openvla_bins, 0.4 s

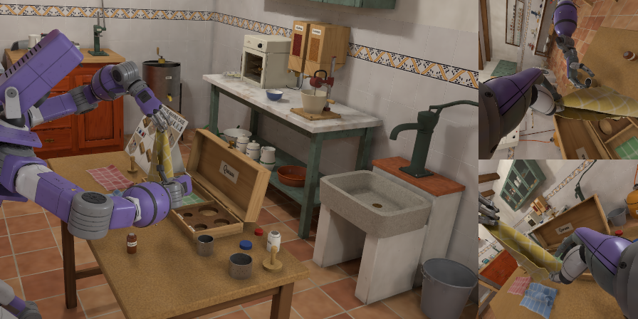R -234 75 1619, -59 1 80, 79 -17 59, 35, tips 15 22 124, 21 72 125, 4 72 125, -12 72 121. L -259 -106 1649, 46 71 53, -43 -35 83, 0, tips 15 -40 125, 21 -48 125, 6 -47 125, -13 -47 122. Base. Camera 877, 8 -93 -35

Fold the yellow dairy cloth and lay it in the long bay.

118 127 137 127 121 137 61 128 131 128 128 124 128 128 125 128 128 126 128 128 128 128 128 128 128 0 128 128 128 128 128 128 128 128 128 128 128 128 128 128 128
